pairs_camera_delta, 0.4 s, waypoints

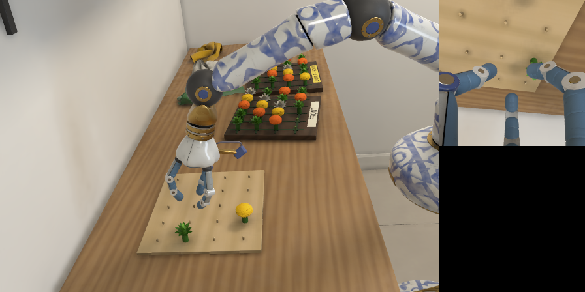R -56 109 1055, -11 89 45, -44 36 -82, 42, tips 0 -29 147, 25 14 146, -25 15 146. Base. Camera 663, -11 -88 -45

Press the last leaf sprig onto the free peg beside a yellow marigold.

position x=-24 y=+38 z=-31 rotation rx=+0.0 ry=-0.2 rz=+0.4 grip=+1 index index_x=-1 index_y=+1 index_z=+0 middle middle_x=+0 middle_y=-1 middle_z=+0 | base forward=+0 left=+0 turn_left=+0.0
